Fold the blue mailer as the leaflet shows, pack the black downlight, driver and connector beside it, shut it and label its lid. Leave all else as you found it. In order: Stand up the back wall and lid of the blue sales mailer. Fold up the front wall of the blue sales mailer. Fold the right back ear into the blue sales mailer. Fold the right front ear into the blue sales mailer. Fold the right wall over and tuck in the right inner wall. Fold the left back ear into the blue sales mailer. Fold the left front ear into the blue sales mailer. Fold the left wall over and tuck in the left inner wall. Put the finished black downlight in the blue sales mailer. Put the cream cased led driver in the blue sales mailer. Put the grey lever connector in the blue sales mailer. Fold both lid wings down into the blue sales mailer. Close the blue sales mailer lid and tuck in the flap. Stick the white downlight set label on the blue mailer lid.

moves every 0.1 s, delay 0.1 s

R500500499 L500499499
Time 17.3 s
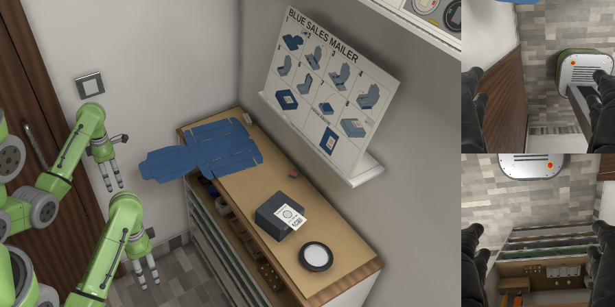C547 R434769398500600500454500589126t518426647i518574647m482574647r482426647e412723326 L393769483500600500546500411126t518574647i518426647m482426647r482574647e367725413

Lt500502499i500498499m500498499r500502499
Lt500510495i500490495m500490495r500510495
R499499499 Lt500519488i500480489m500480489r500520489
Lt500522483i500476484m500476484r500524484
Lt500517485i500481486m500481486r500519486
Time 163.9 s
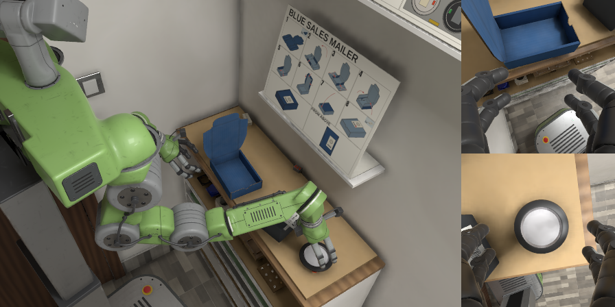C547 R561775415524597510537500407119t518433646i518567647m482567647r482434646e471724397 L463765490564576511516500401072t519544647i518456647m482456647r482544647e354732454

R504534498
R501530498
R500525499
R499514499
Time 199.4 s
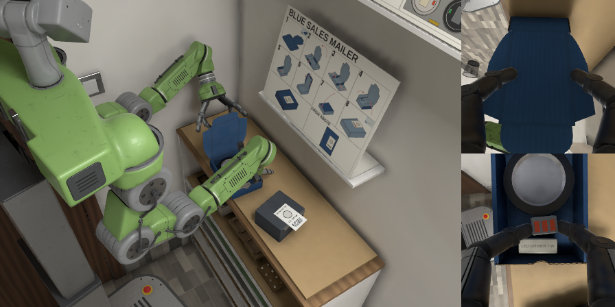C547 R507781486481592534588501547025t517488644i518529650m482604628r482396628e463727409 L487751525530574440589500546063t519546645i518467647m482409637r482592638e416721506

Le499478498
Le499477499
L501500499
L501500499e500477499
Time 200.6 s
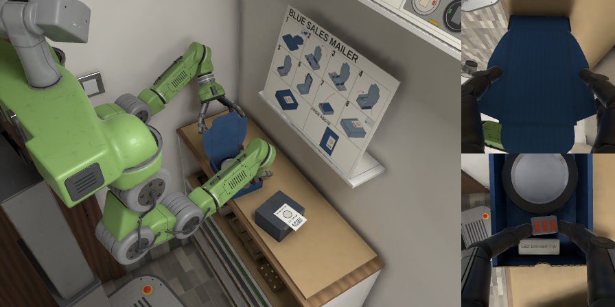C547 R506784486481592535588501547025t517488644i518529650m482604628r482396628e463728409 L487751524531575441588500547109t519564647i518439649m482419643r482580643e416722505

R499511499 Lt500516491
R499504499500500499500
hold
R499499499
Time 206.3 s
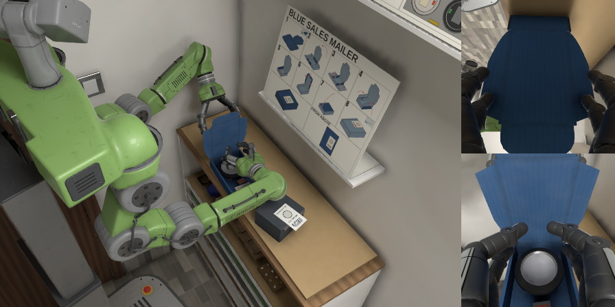C547 R500760500456530585589500547022t518481646i518518647m482538654r482461654e464732404 L487751524531575441588500547118t518567647i518433647m482433647r482567647e416721505

Rm500492498r500509498
Rm500493498r500507498
R500499499m500494498r500506498
Rm500494497r500506497
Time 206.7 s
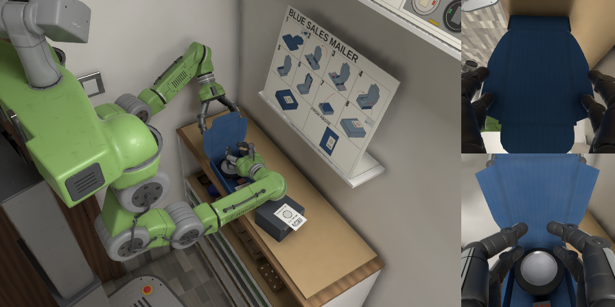C547 R500760500456530585588500547022t518481646i518518647m482527651r482474651e464732404 L487751524531575441588500547118t518567647i518433647m482433647r482567647e416721505

R499499499m500494497r500505497
Rm500494497r500505497
R499499499m500495497r500505497
Rr500503498 L502500493499500500500
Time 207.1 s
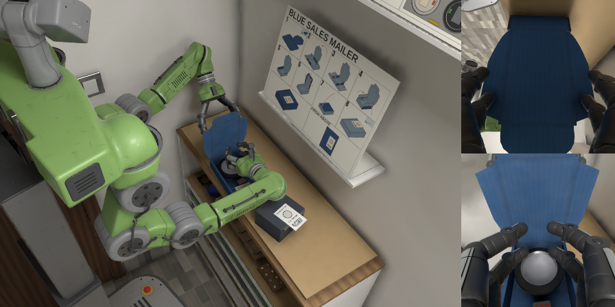C547 R500760500456530585589500547022t518481646i518518647m482520648r482480648e464732404 L487751524531575441588500547118t518567647i518433647m482433647r482567647e416721505

L507501483497500499500e503503494
L512503475495500497500e503506491
L513504472493500496500
L512504473493500496500
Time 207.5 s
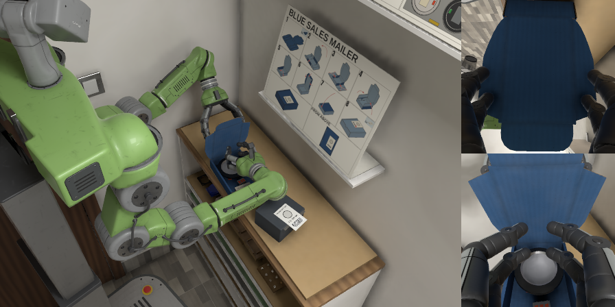C547 R500760500456530585589500547022t518481646i518518647m482518646r482482646e464731404 L491752517533571438588500547118t518567647i518433647m482433647r482567647e417723503

L512504475493500496500
L511505477493500496500
L509505479494500497500
L507506481495500498500
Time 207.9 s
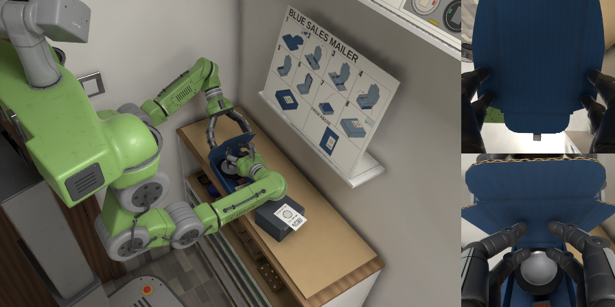C547 R500760499456530585589500547021t518481646i518518647m482518646r482482646e464732404 L496754507536563431588500547118t518567647i518433647m482432647r482567646e417727499

L507507483
Rt501499500 L505507486499500499500m500502501
Rt502498501i500502501 Lt500499500m500503501
Rt503497502 Lt500498500i500503501m500504501r500497501
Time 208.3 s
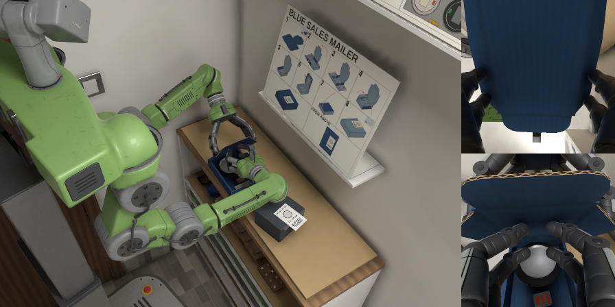C547 R501761498455530584588500547020t517481646i518517646m482518646r482482646e464732404 L499756503537560429589500546122t519569646i518430646m482430646r482570646e417729498

Rt504496503 Lm500505501r500496501
Rt505495503i500502501 Li500505502m500506502r500495502
Rt504494502i500501500 Lt500498501m500506502
Rt502494501i500499499 Lt500498501i500506502m500507502r500495502
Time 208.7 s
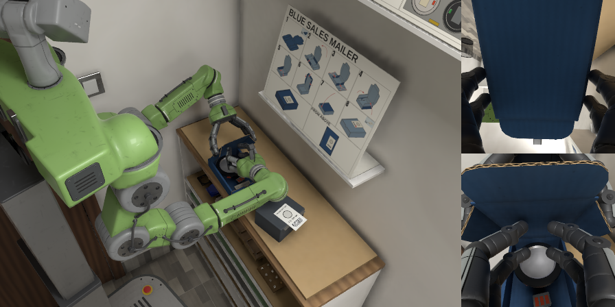C547 R501761499455530584588500547023t521481648i518519647m482518646r482482646e464732404 L499756502537560429589500546121t519568646i518430646m482430646r482569646e417729497

Rt499495500 Lt500499501i500505502
Rt497496499 Lt500492502i500514503m500515503r500486503
Rt495497498 Lt500484503i500525504m500525504r500475504
Rt496499498 Lt500479502i500533503m500533503r500467503
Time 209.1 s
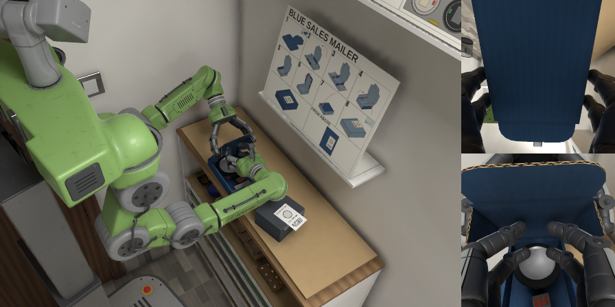C547 R500760499455530584588500547024t519478646i518518646m482518646r482482646e464732404 L499756502537560429589500546113t519564648i518435647m482436647r482565647e417730497

Rt497502499 Lm500526502
Rt500503501i500502501 Lt500487501
Rt504501503i500508502 Li500525501m500524501
Rt508498504i500513503 Li500525501r500480501
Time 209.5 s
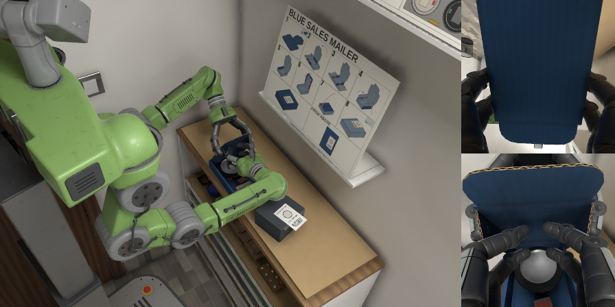C547 R500760499455529584588500547013t516485645i518513646m482518646r482482646e464731404 L499757502537560429589500546099t519557649i518442649m482443648r482555649e417730497

Rt510493504i500517504
Rt508489503i500518503
Rt503484502 Lt500487501i500523501m500520501
hold
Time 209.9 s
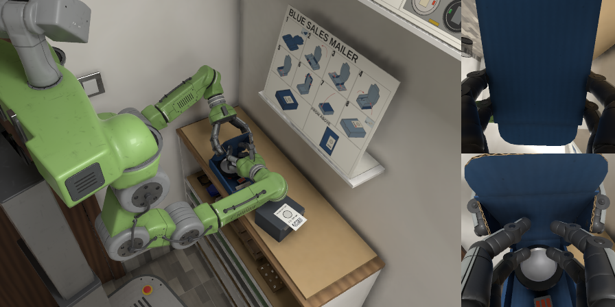C547 R500761499455530584588500547025t524483647i518524649m482518646r482482646e464732404 L499756502538560429588500547099t519557648i518443648m482445648r482556648e417730497

hold
hold
R500497498t494502498
R509496480498500499500t498501499i500504500 L500502496
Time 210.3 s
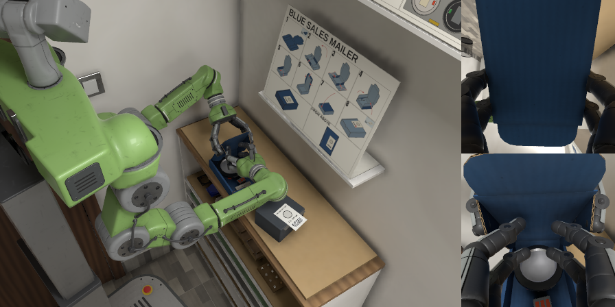C547 R500761499455529584588500547029t522479647i518524649m482518646r482482646e464732404 L499756502538559429589500547099t519557648i518442648m482444648r482556648e417730497

R519495460496500498500t501500500i500501500 L500503496501500501500
R525494449494500497500t504497501m500501500r500499500 L501504494504500502500
R525494448492500496500t500498500i500496499m500502500 L503505492507500504500
R523493453490500495500t497500500i500495499r500499500 L504508490509500505500
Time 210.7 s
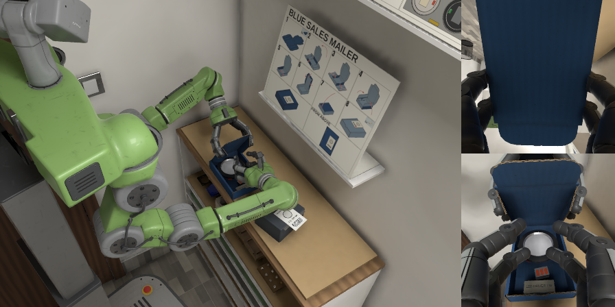C547 R510759481457537582589500546031t523478647i518525648m482518646r482481647e465729400 L500758500536564432589500546098t519557648i518444648m482446648r482554648e417730495

R519491460489500495500t496502499 L504510489511500506500
R514490470489499495500i500497499 L505513487515500507500
R510488479488499495500t498501500i500498499 L505516486517500508500
R503489492489499495500 L505518486518500509500
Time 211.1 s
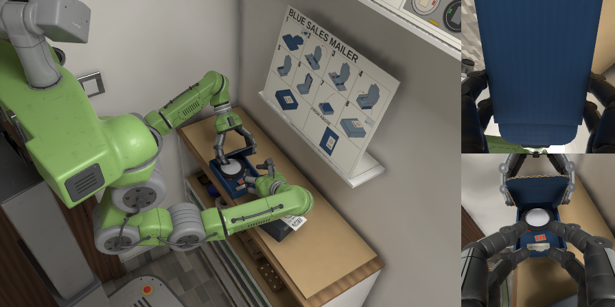C547 R516756469460550577589500546025t519480647i518521647m482519646r482481647e467725399 L502762496530577444589500547098t519557648i518444648m482446648r482553648e419730492

R497491503490500495500 L504518488517500509500
R491494515492500496500t500501500 L504518489517500508500
R486497523493500496500 L503517490516500507500
R481503533494499497500 L502516491515500506500
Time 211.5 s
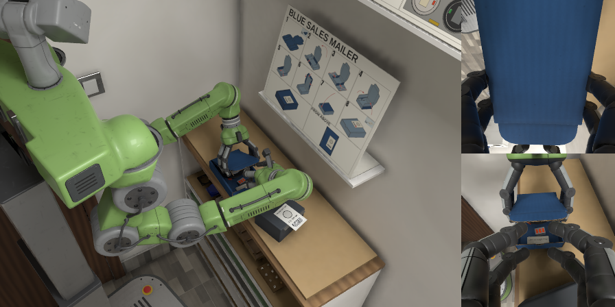C547 R514753472464563569588500547024t519480647i518520647m482520646r482481647e466722401 L505771491517593467588501547098t519557648i518444648m482446648r482553649e424731483

R480507536496500498500 L501513493512500505500
R486506525498500498500 L500508496507500503500
R494503510
R498500501 L499500500
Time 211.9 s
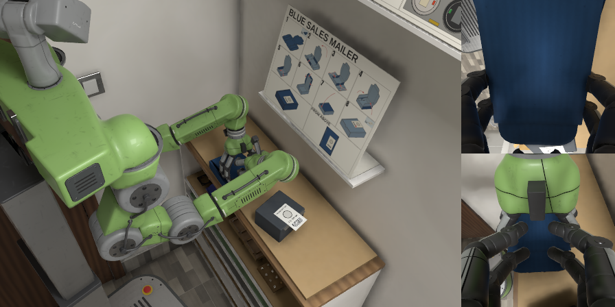C547 R509756483465567566588500547023t519481647i518520647m482520646r482481647e465724403 L505775490511597478588501547097t519557648i518444648m482446648r482553649e426731480

L499500500500500499500
hold
hold
hold
hold
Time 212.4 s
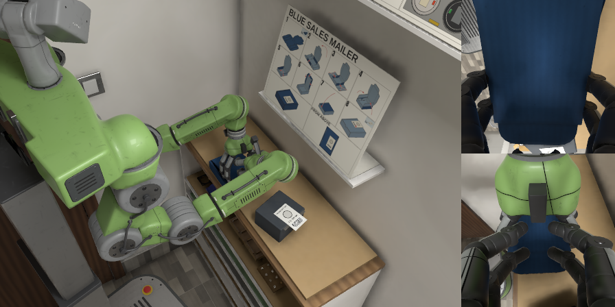C547 R509756482465567566588500547023t519481647i518520647m482520646r482481647e464724403 L505775490511597478588501547098t519557648i518444648m482446648r482553649e427731480

hold
R499499501
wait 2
R498500500
Lt500486502i500522502m500517502r500484502
R500503497499500500500
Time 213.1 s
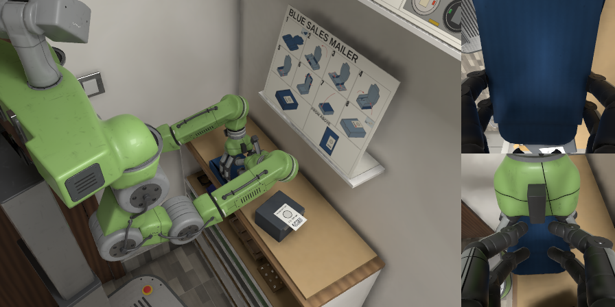C547 R509756483465567566588500547023t519481647i518520647m482520646r482481647e464724403 L505775490511597478588501547098t519557648i518444648m482446648r482553649e427731480

R503508492498499499500
R505513490499498499500
R504516491501498501500
R502516494503499502500
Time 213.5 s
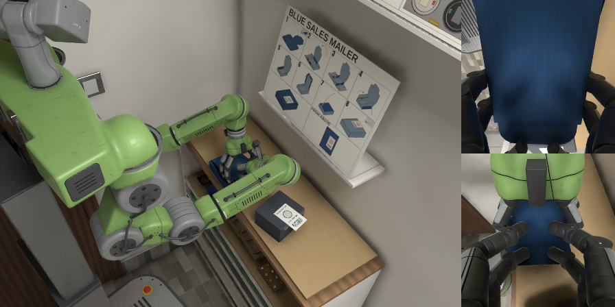C547 R511761479464567565587500549023t519481647i518520647m482519646r482481647e466725403 L505775490511597478588501547098t519557648i518443648m482445649r482554649e427731480

R500516498505499503500
R498517501507499503500
R495517505508500504500
R492514509508500504500
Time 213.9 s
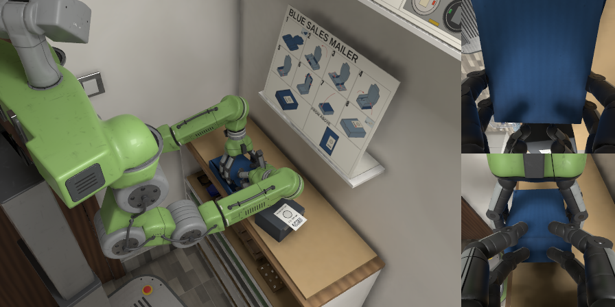C547 R512766479460561569587500550023t519481647i518520647m482519646r482481646e466727403 L505776490511597478588501547098t519557648i518443648m482445649r482554649e427731480

R490510513506500504500r500499500
R491506513504500503500m500502501
Rr500498501
R495500505
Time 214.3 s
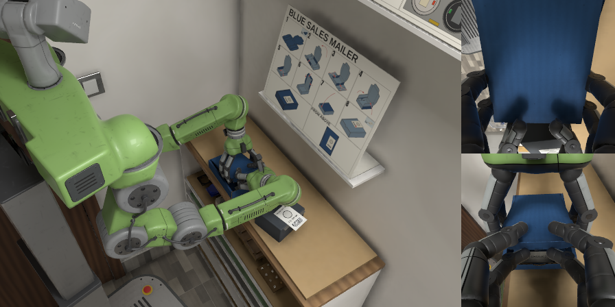C547 R509769483458554573587500550023t519481647i518520647m482518646r482481645e467730403 L505776491511597479588501547098t519557649i518443648m482445649r482554649e426731480

Rm500503502
Rr500498502
hold
Rm500503502r500497502
hold
R497500502501500500500m500504503
R500500497499500499500
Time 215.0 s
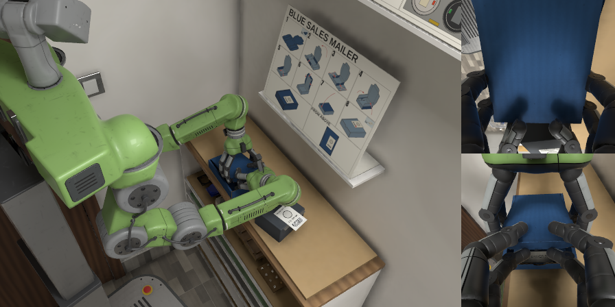C547 R509769483458554573587500550023t519481647i518520647m482518646r482481646e466730403 L505775491511597478588501547098t519557649i518443648m482445649r482554649e426731480

R501501495498500499500r500496503 L500498496
Rr500498501
Rr500501499
Rm500502500r500502498
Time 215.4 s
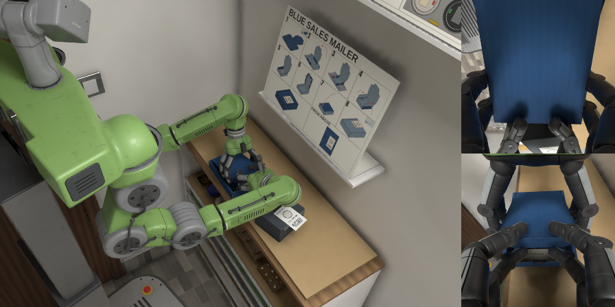C547 R510770481459556572587500550023t519481647i518520647m482521648r482479648e466730403 L505775490511597478588500547098t519557649i518443648m482445649r482554649e426731480

hold
Rm500501499 Lt500493501i500512502m500509501r500492501
Lt500501500i500500501m500500501r500500501
Rm500501499 Li500499500m500499500r500501500
Rm500500499 Lt500501500m500500501r500500501
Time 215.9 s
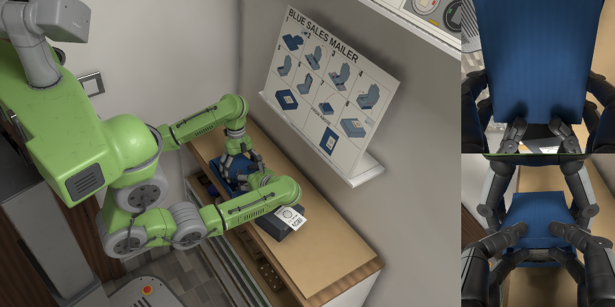C547 R510770482459556572587500550023t519481647i518520647m482521647r482480646e466730403 L505775490511597478588500547101t519558648i518442648m482444649r482555649e426731480

Lt500501500i500500501m500500501r500500501
Lt500502500i500499501m500500501r500500501
Lt500510499i500491500m500491500r500509500
Rm500499500 Lt500516497i500482495m500481495r500518495
